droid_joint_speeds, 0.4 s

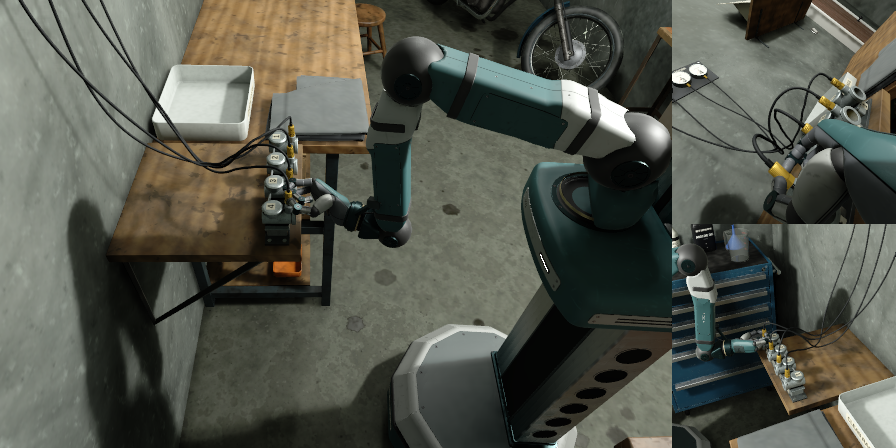R joints 14 73 116 -106 93, 597 -101 97, 91 39 13, 39 -92 4, 1, tips 20 34 106, 18 57 108, 7 45 62. Torso joints 700. Base. Camera 492 563 771, -1 -67 -74, -100 -4 4

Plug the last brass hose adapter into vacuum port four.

[0.00, 0.00, 0.00, 0.00, 0.00, 1.00, 0.002, 0.022, -0.015, 0.005, -0.019, -0.018, 0.000, 0.000, 0.000, 0.000, 0.000, 0.000, 0.000]
